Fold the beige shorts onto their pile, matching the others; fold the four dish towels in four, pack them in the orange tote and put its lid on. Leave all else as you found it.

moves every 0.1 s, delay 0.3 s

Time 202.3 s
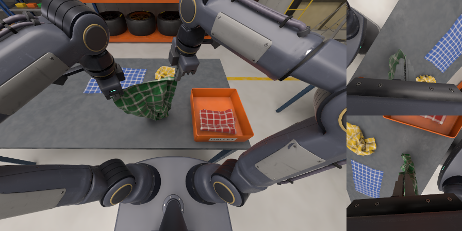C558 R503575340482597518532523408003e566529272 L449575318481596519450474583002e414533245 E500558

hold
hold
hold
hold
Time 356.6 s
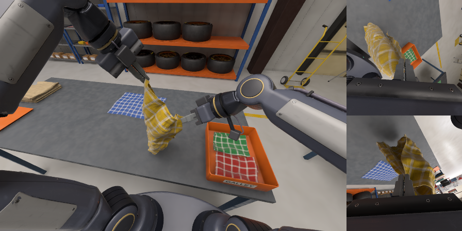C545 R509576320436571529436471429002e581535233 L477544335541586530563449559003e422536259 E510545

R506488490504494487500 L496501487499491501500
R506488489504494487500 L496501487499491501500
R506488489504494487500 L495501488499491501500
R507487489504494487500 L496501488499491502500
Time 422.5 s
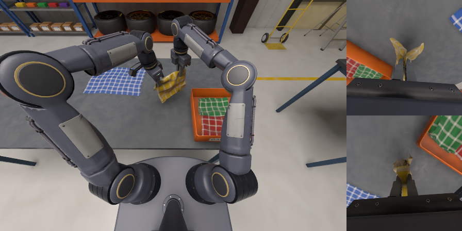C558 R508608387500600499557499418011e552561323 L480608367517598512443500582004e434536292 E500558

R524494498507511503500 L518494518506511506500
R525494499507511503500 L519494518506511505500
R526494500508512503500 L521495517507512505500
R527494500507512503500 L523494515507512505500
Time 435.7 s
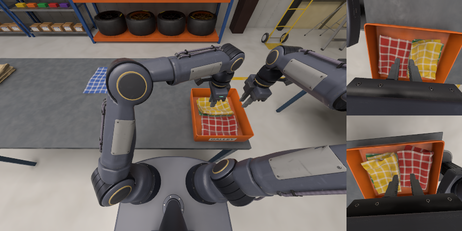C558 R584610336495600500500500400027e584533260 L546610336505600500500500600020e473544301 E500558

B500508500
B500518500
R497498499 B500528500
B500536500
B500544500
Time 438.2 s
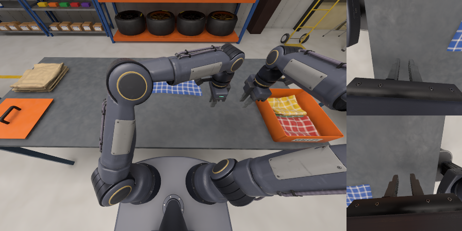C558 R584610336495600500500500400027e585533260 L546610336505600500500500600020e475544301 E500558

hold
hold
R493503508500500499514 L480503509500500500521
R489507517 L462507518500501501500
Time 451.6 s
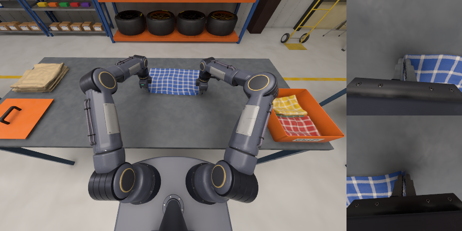C558 R547655393500600500495500400005e579573324 L452655399500600501504499600005e433570327 E500558

R501488491 L500488490
R500488489 L500488487
R500488487500499500500 L500488485
R500487483 L500487481
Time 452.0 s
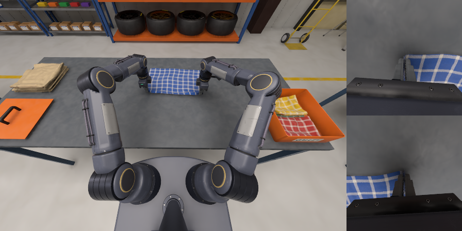C558 R548652391500600500495500400004e579572323 L452652397500600500504500600004e433569326 E500558

R501487479 L500487477500499500500
R501488477 L500487474
R500489475500499500500e510487485 L499488472
R500490474 L499490470
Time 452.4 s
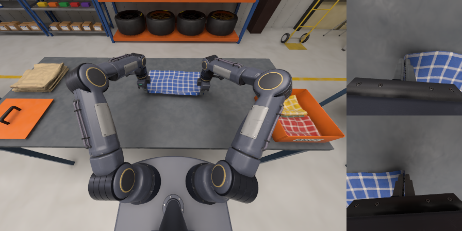C558 R548647385500600500496500400003e581567319 L452647391500600500504500600003e431562321 E500558

R500492473 L499493470499499500500
R500494472 L500495469
R499496471 L500496469
R500496471 L500496468
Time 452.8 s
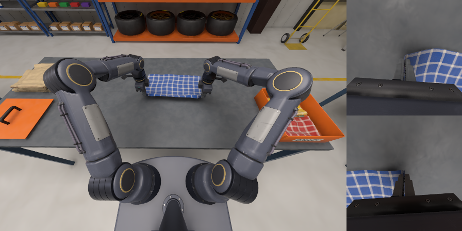C558 R548643375500600500497500400003e585560312 L452643379500600500504500600003e428553313 E500558

R500497470500499500500 L499496467
R500497468 L499497466
R500497466 L499497464500499500500
R500497466 L500497463
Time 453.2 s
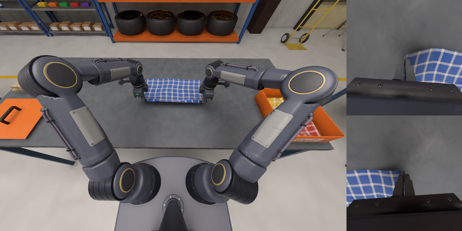C558 R548642364500600500497500400003e588554304 L452642367500600500503500600003e425546305 E500558

R500498463 L500498461
R500498463 L500498461
R500498462499499500500e503488474 L500498460
R500498460e501487473 L500498458
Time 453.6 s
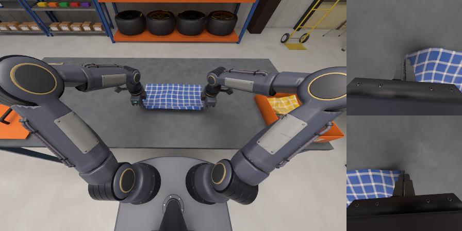C558 R547641350500600500498500400003e589547295 L452641352500600500502500600003e423540294 E500558

R500498459e498486470 L500499457
R500498458e494484467 L500499456
R500499459e493486468 L499499457500499500500
R500500473 L499499472
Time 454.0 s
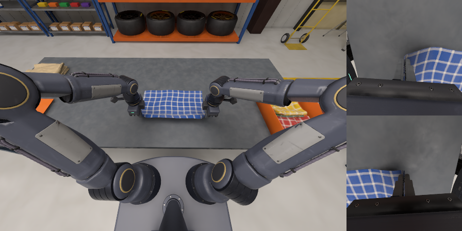C558 R547640334500600500499500400003e589541283 L452640335500600500502500600003e421535282 E500558

R500500489
hold
L500500500
hold
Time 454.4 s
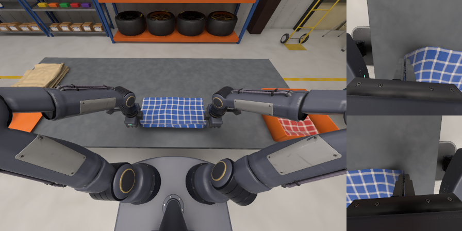C558 R547640321500600500499500400003e587536272 L452640322500600501501499600003e421531271 E500558

R500497501 L500497501499500500500
R500492508499499500500 L499491507
R500487513 L499487513498500500500
R500486516498500500500 L499486516498500500500
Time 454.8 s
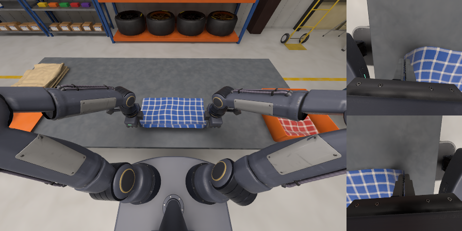C558 R547640321500600499499499400003e587536272 L452640322500600500501500600003e421531271 E500558

R500487516498500500500 L500488516497500500500
R500489516498500500500 L500489515
R500490516498500500500 L500490516498500500500
R500491516497500500500 L499491516497500500500
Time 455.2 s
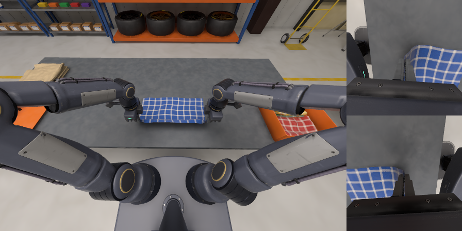C558 R547635327500600497499497400003e587536273 L452635328500600497501503600003e421532273 E500558

R500492516497500500500 L500492517497500500500
R500493517497500500500 L500493517497500500500
R500493517497500499500 L500493517497500500500
R501494517497500499500 L500494517497500500500
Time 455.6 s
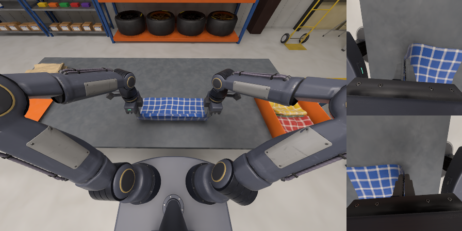C558 R547632334499600493499493400003e588539279 L452632334500600493501507600003e421533277 E500558

R500495517498500500500 L500495517497500500500
R500496517498500500500 L500496518
R500498518497500500500 L500498518497500500500
R501500517497500500500 L500500517497500501500
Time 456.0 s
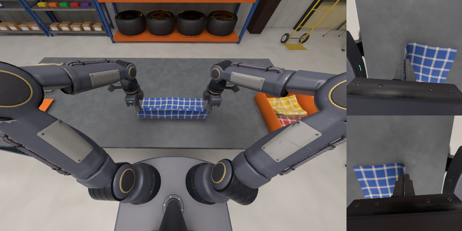C558 R548629341500599489499489401003e589542286 L452629342500599488501512599003e422535284 E500558

R501501517497500500500 L500502517497500501500
R500502516497500500500 L500503516497500500500
R499504517497500500500 L499504516497500500500
R500506518497500500500 L499506517497500500500
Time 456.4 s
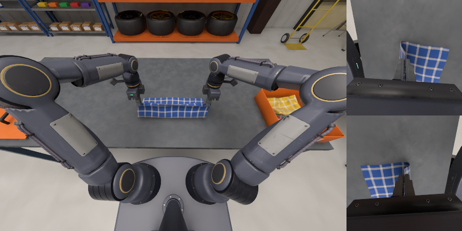C558 R548629349500599485499485401003e589546294 L452629349500599484501516599003e423538292 E500558

R500506514497500500500 L500506515497500500500
R500503507 L500503508
hold
hold
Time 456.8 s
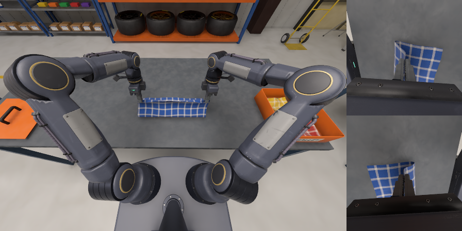C558 R548631356499598480499480402003e587551302 L452631357500598480501520598003e425543300 E500558

hold
hold
hold
R500500499
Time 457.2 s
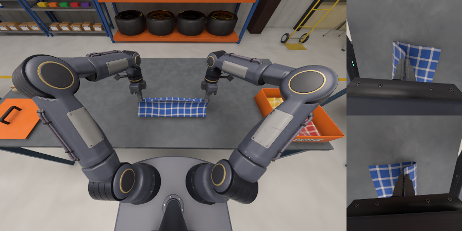C558 R548631357499598479499479402003e587553304 L452631358500598479501521598003e426544302 E500558

L501499499
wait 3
R500504505 L499505505
R500508511499499500500 L499510511499500500500
R499512514 L498513514
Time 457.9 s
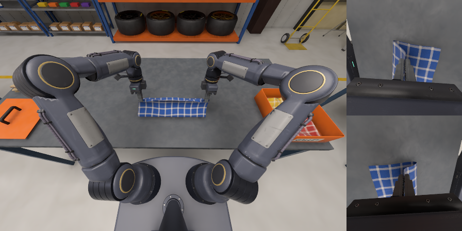C558 R548631357499598479499479402003e587553304 L452631358500598479501521598003e426544303 E500558

R499512512499500500500 L498512512
R499512511499500499500 L499511511500500500500
R500512511 L499512511499500500500
R500513510499500500500 L499513510
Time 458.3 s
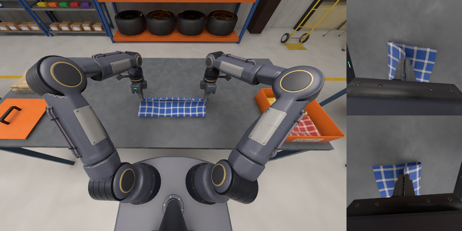C558 R547635362499598478500478402003e586556308 L452635362500597477501523597003e426548307 E500558

R500513509 L499514509
R500513509501500500500 L500513509502500500500
R500513509504500500500 L500514509503500500500
R500514509505500500500e502509505 L500514509505500500500
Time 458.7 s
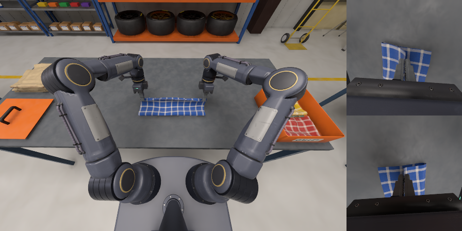C558 R547641366500597476500476403003e584561313 L451641367500597476501524597003e428552312 E500558

R500516508505500500500e503509505 L500516509505500500500
R500516508505500499500e501508505 L500515508505500500500
R500514507505500500500 L499515507505500500500
R500509504503500500500 L499510503
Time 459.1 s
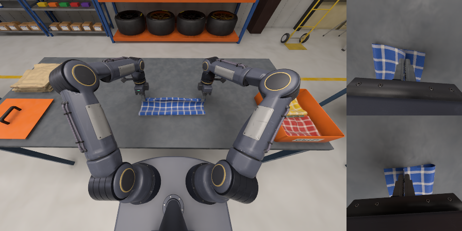C558 R547647371500598481500481402003e584564316 L452647372500598481501519598003e428555315 E500558

hold
hold
hold
R500499499500500500528 L500499499500500500528
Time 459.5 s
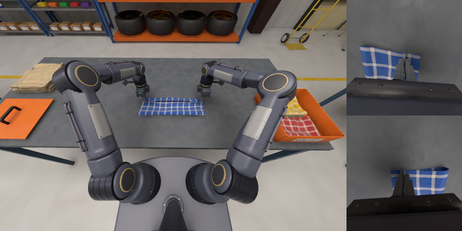C558 R547652373500599486499486401003e585567317 L451652374500599486501514599003e428557317 E500558

hold
hold
hold
hold
hold
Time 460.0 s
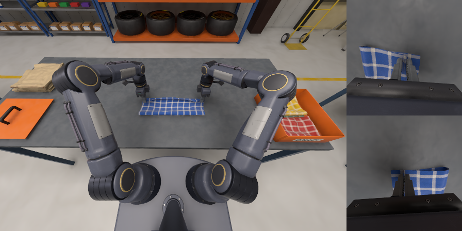C558 R547652373500599486499486401006e584567317 L451652374500599486501514599018e428557317 E500558

hold
hold
R500500503502500500500 L500499504502499500500
R500500508504500500500 L501499509504499501500
R500500510504500500500 L501499511504500501500
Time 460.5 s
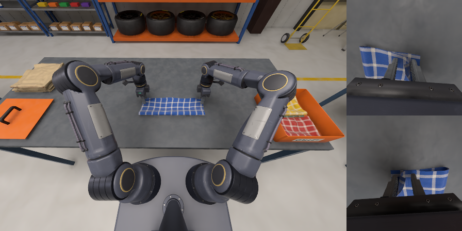C558 R547652373500599486499486401031e584567317 L451652374500599486501514599031e428557317 E500558

R500499510504500500500 L500499510504500500500
R500499507504500500500 L500499508504500500500
R500498505504500500500 L500497506505500500500
R499492504504500500500 L502491503504500500500
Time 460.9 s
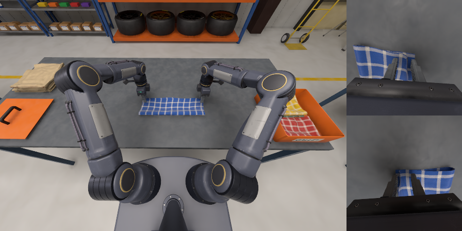C558 R547652377500600490499490400031e584567318 L452652378499600490501510600031e429558317 E500558

R498483503504500500500 L502483502504500500500
R496472502504500500500 L504473501504500500500
R496467500504500500500 L505467501504500500500
R497476500 L503477500
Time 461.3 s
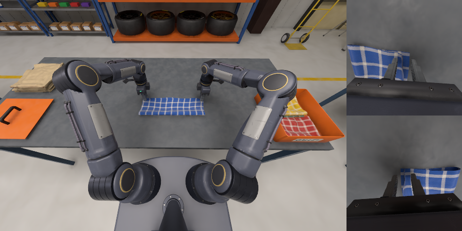C558 R547650379500600496499496400031e584566317 L452650380500600496500504600031e429557316 E500558

L501490499
hold
hold
R495498491501507500540 L505497499499506500540
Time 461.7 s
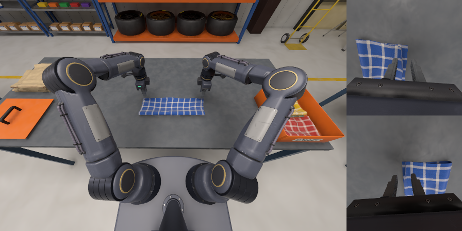C558 R546640380500600500500500400031e583561314 L453640381500600500500500600031e429552312 E500558

R491496484503513501540 L511496499499513499540
R488494481503515501540 L514495498498516499540
R489495482503515501540 L514495498498516499540
R488496483503516502540 L514496499498516499535
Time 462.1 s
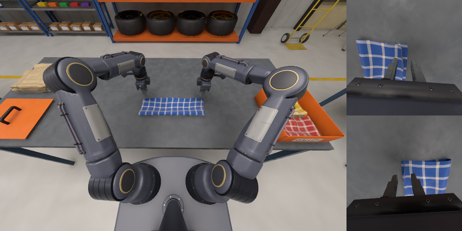C558 R544640378500600501493501400031e583560313 L455640381500600499506501600032e429552312 E500558

R488496483503516502540 L514496499499515499500
R487496484503516501531 L514496498499515500500
R487496485503515501500e496492493 L514497498499515500500
R486497485503515501500 L515498498498516499500
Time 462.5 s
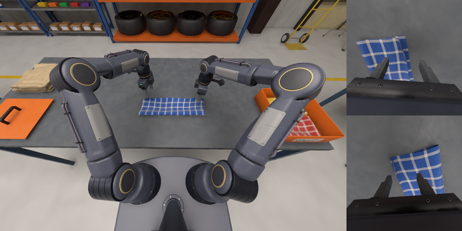C558 R540638371498600506471505404065e583553307 L461638381501600497529503596074e431553314 E500558

R486497486502515501500 L514497498498516499500
R485497487502516502500 L515497498498516499500
R485497488503516502500 L515498498499515499500
R486498489503515501500 L515499498499515499500
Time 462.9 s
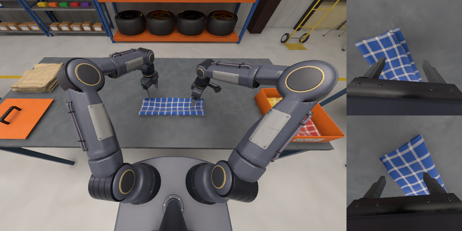C558 R534637365499599511451509413088e581549303 L467637380501600494549505587088e433555316 E500558

R485499490503515501500 L515499497498515499500
R483499490503516502500 L517499498498516499500
R481499491503515503500 L517499498499515498500
R479500491503515504500 L519500497499515498500
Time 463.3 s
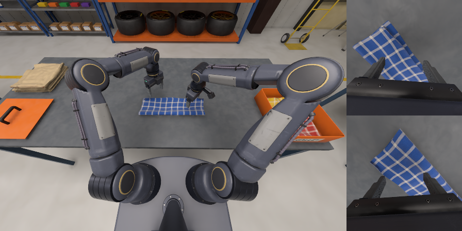C558 R528636361500599515432511427088e577545300 L473636380500600492567506574088e435557318 E500558

R476500491503515504500 L520500497498515498500
R476500491503515504500 L522500497498516498500
R475500492503515504500 L523501497499516498500
R475501492503515503500 L521501496499515498500
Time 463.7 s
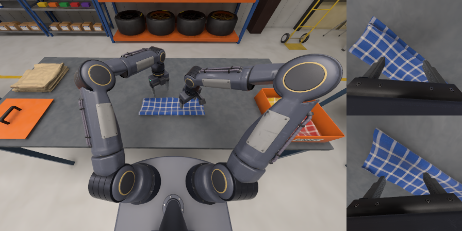C558 R520636357499598519417510444088e573542299 L480636379500599489582506557088e438559321 E500558

R474501493503515503500 L522501496498515498500
R476501494503515504500 L520501497498515498500
R479501494503515504500 L518502497499515498500
R482502494503515504500 L516502497499515497500
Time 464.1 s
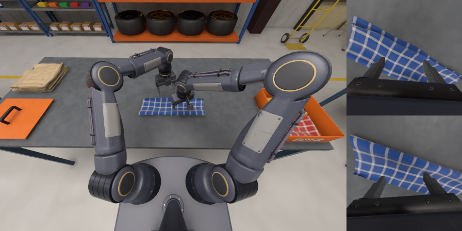C558 R510637354499597523407508464088e566541300 L490637378500599487593504537088e443562323 E500558

R484502496503515504500 L513501497499515498500
R489502498503515504500e489500503 L509502497498515498500
R493503498503514503500e491500502 L506503498498514498500
R497507498502509502500 L503507499499509498500
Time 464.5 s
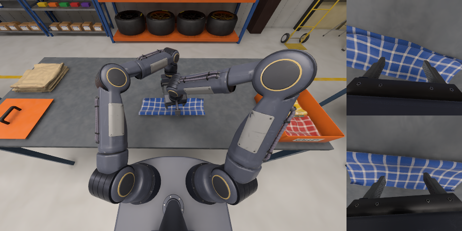C558 R501638352499596528401504485088e558540300 L497638377501599484599502516088e448565326 E500558

R499512499 L500512498
R500516500 L499516499
R500518499 L500518499
R500513498 L500513499
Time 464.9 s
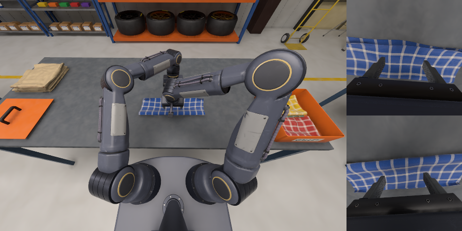C558 R499640352500595531400500502088e554540301 L499640377500598482600500499088e450568327 E500558

hold
R500499499
hold
hold
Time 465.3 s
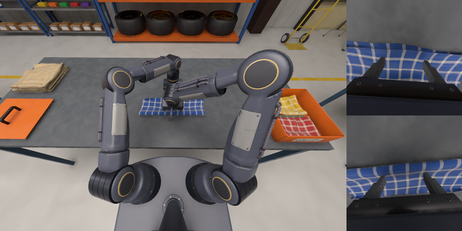C558 R499647352500595531400500501088e552541303 L499647377500598482600500499088e450571328 E500558

hold
R500503499 L500503499
R499507499 L500507498
R499509498 L499510497500501501500
R499509498 L500509497
R500509498 L500509497
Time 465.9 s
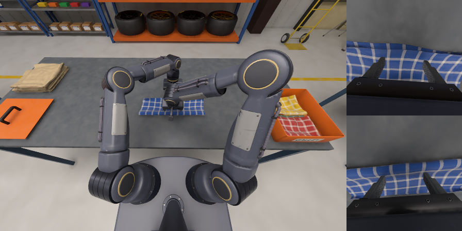C558 R499647352500595531400500501088e551542304 L499647377500598482600500499088e450571329 E500558

R500509499 L500509498
R500509498 L500509498
R500508498 L500508497
R500505498 L500505497
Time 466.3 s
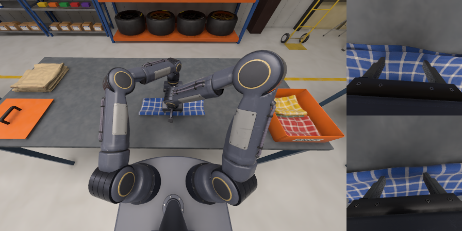C558 R498651352500595531400500501088e549543305 L499651376499598482600501498088e450572329 E500558

hold
hold
R500501499500499500494 L499502499500500500494
hold
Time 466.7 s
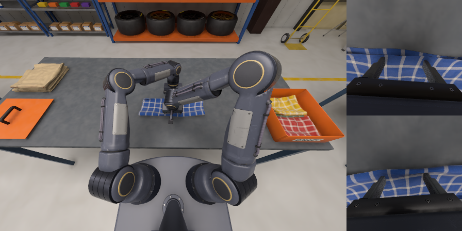C558 R498654351500595531400500501088e548544307 L499654375499598483600500499088e449573330 E500558

R500501499500500500494 L500502499500500500493
hold
hold
hold
R500501499500500500494 L499501499500500500495
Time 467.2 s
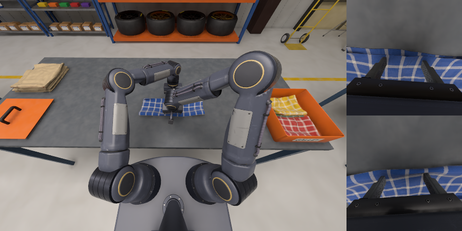C558 R498654352500595531400499501088e548544307 L499654375500599483600500499081e449573330 E500558

hold
hold
L500502499
hold
